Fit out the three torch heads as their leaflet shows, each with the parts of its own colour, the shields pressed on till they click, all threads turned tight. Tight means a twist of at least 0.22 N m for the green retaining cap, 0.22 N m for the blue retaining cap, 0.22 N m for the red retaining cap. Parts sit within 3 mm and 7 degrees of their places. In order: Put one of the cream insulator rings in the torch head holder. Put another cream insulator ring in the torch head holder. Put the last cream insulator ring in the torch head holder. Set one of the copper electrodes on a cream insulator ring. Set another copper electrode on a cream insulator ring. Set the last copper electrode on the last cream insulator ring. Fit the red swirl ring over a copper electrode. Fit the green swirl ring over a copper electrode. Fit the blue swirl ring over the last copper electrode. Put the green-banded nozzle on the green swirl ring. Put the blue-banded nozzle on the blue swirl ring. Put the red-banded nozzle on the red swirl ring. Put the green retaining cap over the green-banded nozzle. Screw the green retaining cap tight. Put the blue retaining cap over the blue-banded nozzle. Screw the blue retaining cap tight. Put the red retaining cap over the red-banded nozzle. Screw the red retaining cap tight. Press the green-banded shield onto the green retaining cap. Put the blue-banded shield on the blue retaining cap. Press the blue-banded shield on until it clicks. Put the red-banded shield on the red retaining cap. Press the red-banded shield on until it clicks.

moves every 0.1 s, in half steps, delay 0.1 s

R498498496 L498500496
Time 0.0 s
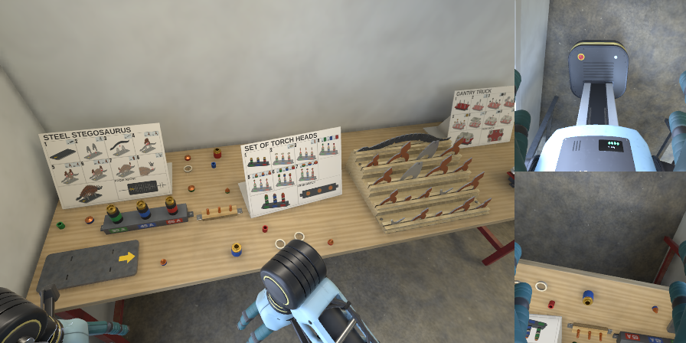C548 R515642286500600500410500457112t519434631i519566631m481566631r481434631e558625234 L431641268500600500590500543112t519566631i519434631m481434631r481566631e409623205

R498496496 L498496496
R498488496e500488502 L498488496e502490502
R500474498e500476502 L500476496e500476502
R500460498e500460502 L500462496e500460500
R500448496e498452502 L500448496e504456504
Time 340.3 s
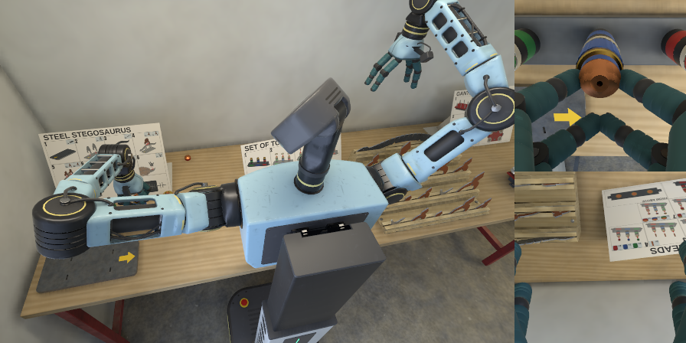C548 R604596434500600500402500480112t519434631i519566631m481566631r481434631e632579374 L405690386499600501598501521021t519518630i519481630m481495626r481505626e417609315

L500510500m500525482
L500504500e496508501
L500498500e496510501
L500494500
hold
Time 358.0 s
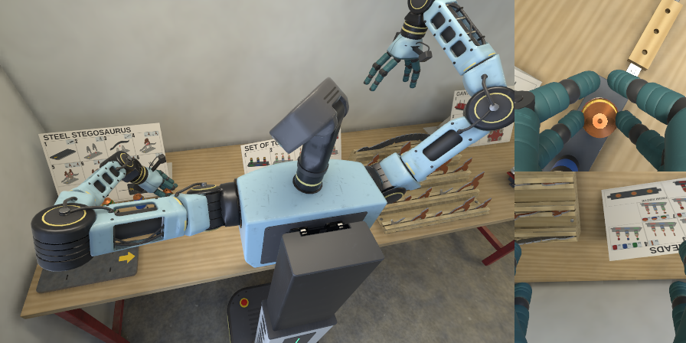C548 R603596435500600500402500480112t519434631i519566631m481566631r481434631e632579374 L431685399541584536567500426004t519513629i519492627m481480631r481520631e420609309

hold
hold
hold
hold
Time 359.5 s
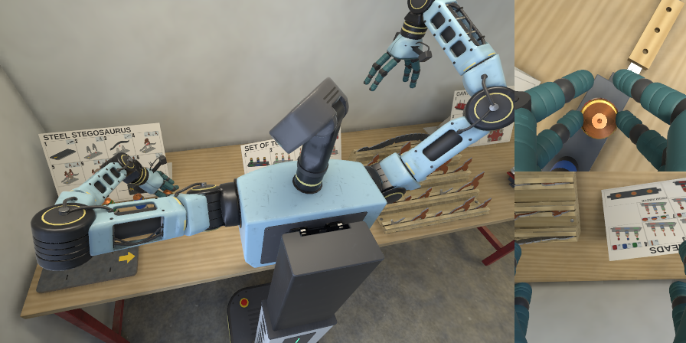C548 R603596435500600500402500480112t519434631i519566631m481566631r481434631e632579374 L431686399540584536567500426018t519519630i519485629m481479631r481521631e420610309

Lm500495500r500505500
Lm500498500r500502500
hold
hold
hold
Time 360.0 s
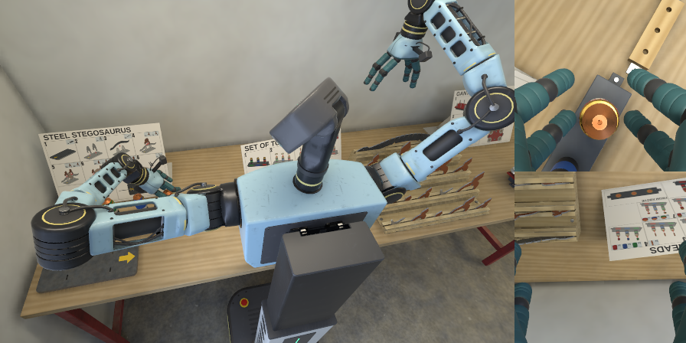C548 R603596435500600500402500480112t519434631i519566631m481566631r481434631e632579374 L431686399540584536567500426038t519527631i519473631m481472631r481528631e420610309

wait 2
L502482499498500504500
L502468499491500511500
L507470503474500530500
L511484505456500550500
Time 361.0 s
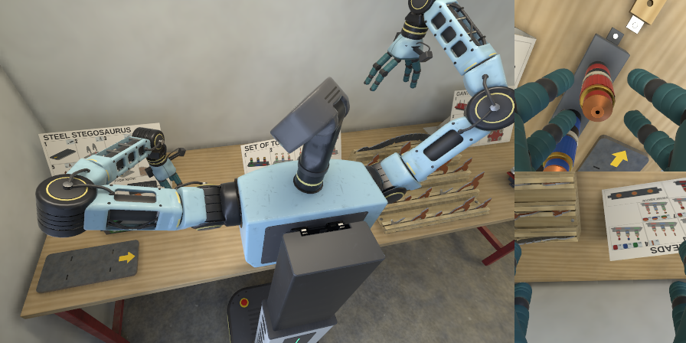C548 R604596435500600500402500480112t519434631i519566631m481566631r481434631e632579374 L432683399508599506566499425038t519527631i519473631m481472631r481528631e415607323

hold
hold
hold
L502500499t500494500i500506500m500506500r500494500
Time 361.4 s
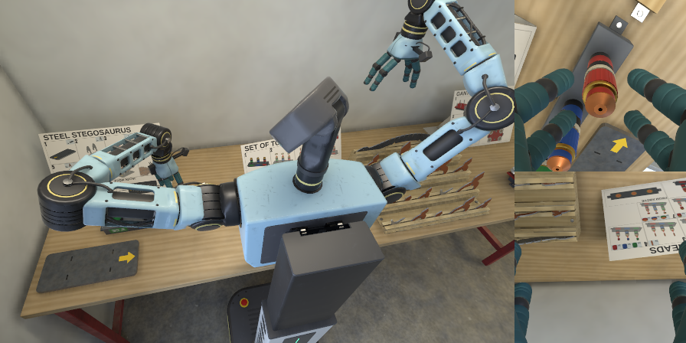C548 R603596434500600500402500480112t519434631i519566631m481566631r481434631e632579374 L432683400500600500567500426038t519527631i519473631m481472631r481528631e412610328

L502502499t500488500i500512500m500512500r500488500
L502504499t500488500i500512500m500512500r500488500
L501504497t500489500i500512500m500512500r500487500
L501504497t500497499i500505499m500505499r500495499
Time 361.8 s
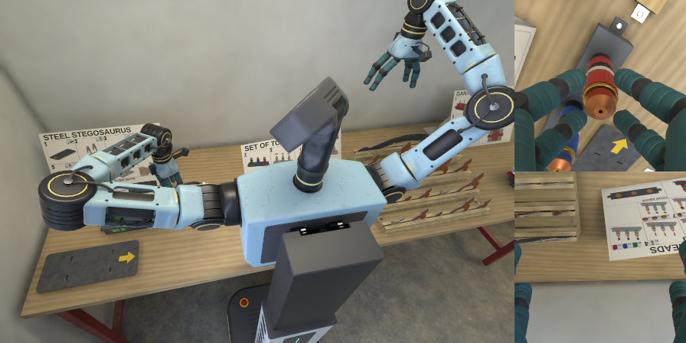C548 R603596435500600500402500480112t519434631i519566631m481566631r481434631e632579374 L432683400500600500567500426019t519517631i519482631m481481631r481519631e412610328

L501504497t500496500i500504500m500504500r500496500
L501504497t500497499i500504499m500504499r500496499
L502504499t500494498i500508497m500509497r500491497
L502504499t500499499i500502499m500502499r500498499
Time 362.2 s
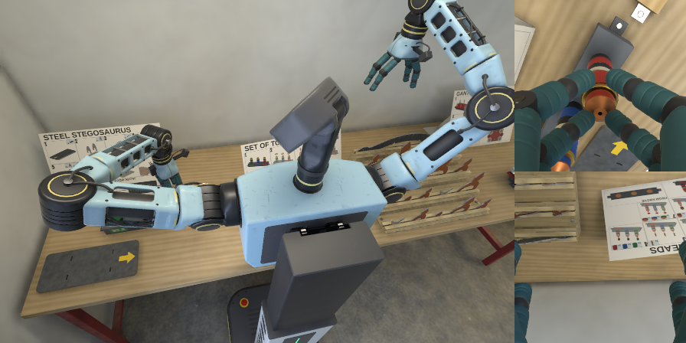C548 R603596435500600500402500480112t519434631i519566631m481566631r481434631e632579374 L432684400500600500567500426006t519511631i519489631m481488631r481512631e412610328

L502504499t500497499i500505498m500505498r500495498
L501502497t500501501i500499501m500499501r500501501
Lt500498500i500504499m500504499r500496499
Lt500498499m500505498r500495498
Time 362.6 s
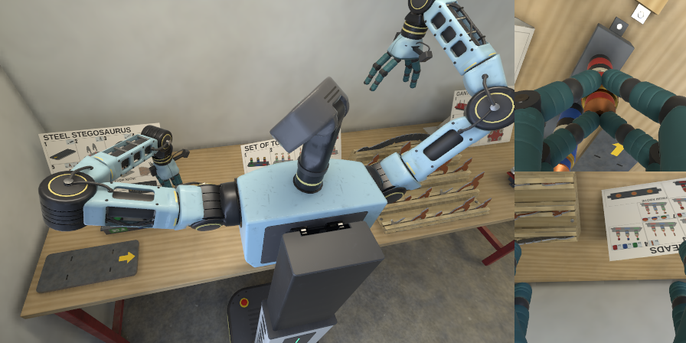C548 R604596435500600500402500480112t519434631i519566631m481566631r481434631e632579374 L432685400500600500567500426000t519509630i519493629m481492630r481507629e412610328

Lt500502501i500497502m500497502r500504502
hold
L501502497m500496502r500505502
L501506497r500504502
L501508497m500497501
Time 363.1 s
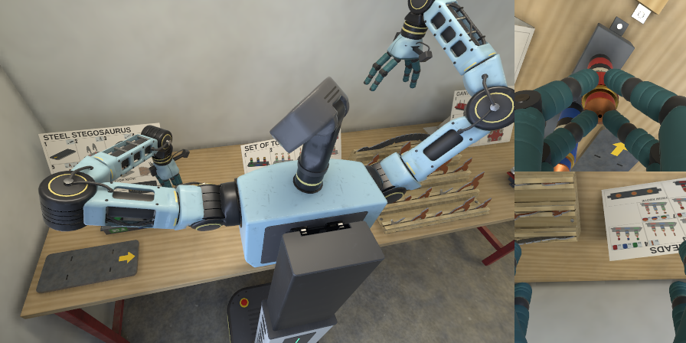C548 R604596435500600500402500480112t519434631i519566631m481566631r481434631e632579374 L432685400500600500567500426003t519510631i519491631m481490631r481510631e412610328

L501510497i500499500
L501512497500500500500
L501514497
L499514498
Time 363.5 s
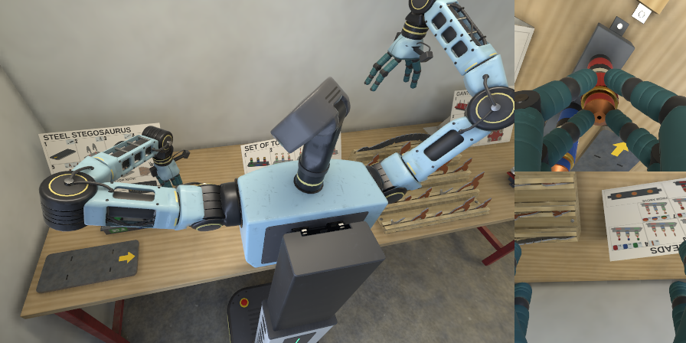C548 R604596435500600500402500480112t519434631i519566631m481566631r481434631e632579374 L432685400500600500567501426004t519510631i519490631m481488631r481512632e412611329

L499514498m500501501r500499500
hold
L499508498
L501504497m500502501
L501500497r500498499
L501498497m500502500r500497499
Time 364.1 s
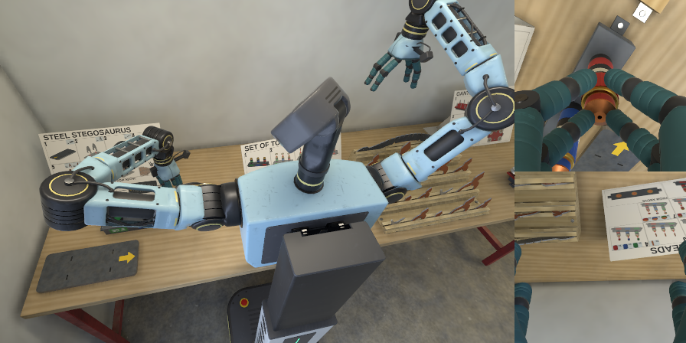C548 R604596435500600500402500480112t519434631i519566631m481566631r481434631e632579374 L432686400499600500567501426004t519510631i519490631m481488632r481513632e411611329

L501498497
Lm500502499
Lr500497499
Lm500503499
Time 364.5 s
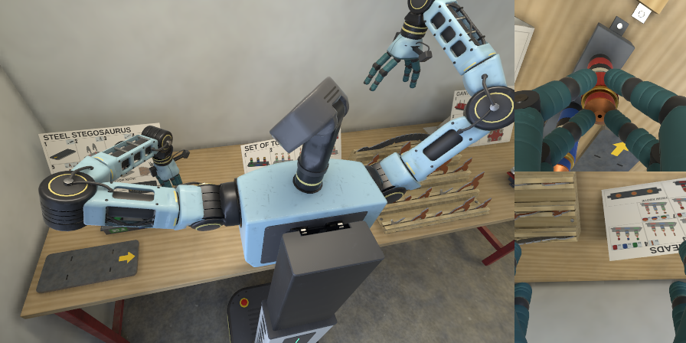C548 R603596435500600500402500480112t519434631i519566631m481566631r481434631e632579374 L432685400500600500567500426004t519510631i519490631m481489632r481511631e412610329

hold
L501498497m500503499
L501492497
L501488497m500503498
L502488499m500502499r500500499
Lm500499500r500501500
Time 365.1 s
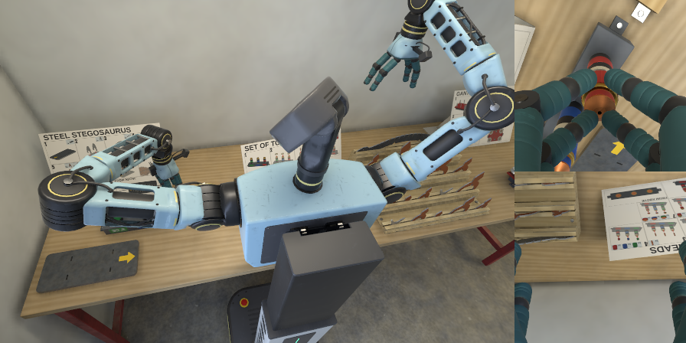C548 R603596435500600500402500480112t519434631i519566631m481566631r481434631e632579374 L432684400500600500567500426004t519510631i519490631m481491631r481509631e412610328

hold
hold
Lt500506500i500494500m500493500r500507501
Lt500517500i500482500m500482500r500518500
Lr500517500
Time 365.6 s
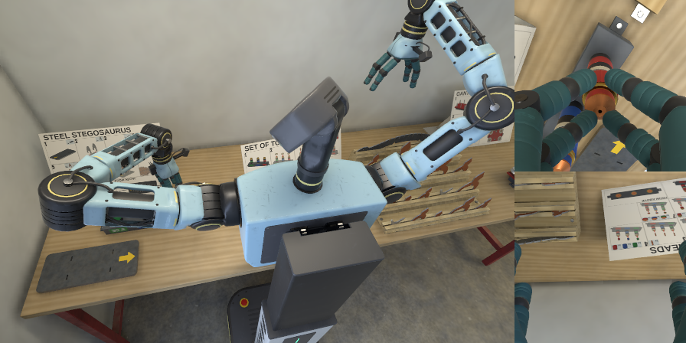C548 R603596435500600500402500480112t519434631i519566631m481566631r481434631e632579374 L432683400500600500567500426007t519512631i519489631m481489631r481511631e412610328

hold
hold
hold
hold
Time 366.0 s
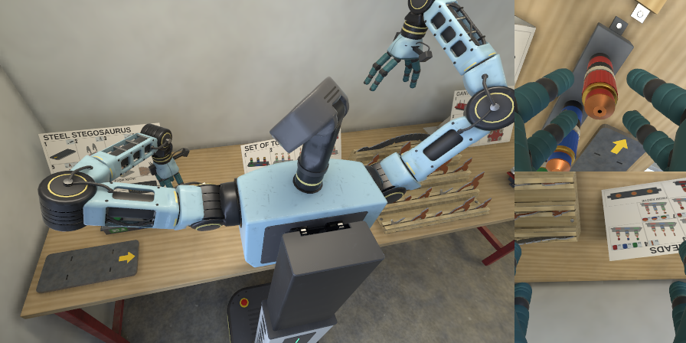C548 R603596435500600500402500480112t519434631i519566631m481566631r481434631e632579374 L432683400500600500567500426039t519527631i519472631m481473631r481527631e412610328

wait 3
L501470497t500512500i500488500m500488500r500512500
L501438497t500516500i500485500m500485500r500515500
L501404494
L503384491
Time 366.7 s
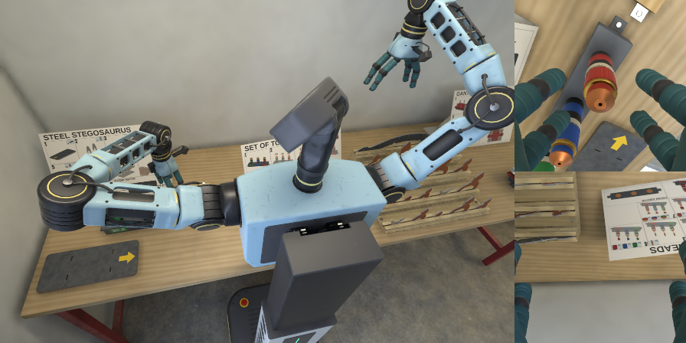C548 R603596435500600500402500480112t519434631i519566631m481566631r481434631e632579374 L432679400500600500567500426057t519537631i519464632m481465631r481536631e413609327

L507376478
L508380465
L510410452m500499500
L511444446
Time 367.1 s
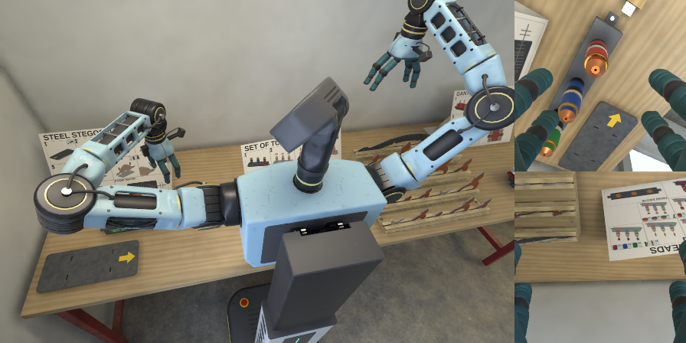C548 R603596435500600500402500480112t519434631i519566631m481566631r481434631e632579374 L432661398500600501567501426069t519543631i519457631m481458631r481542631e416605322

L509476460
L504492478
hold
hold
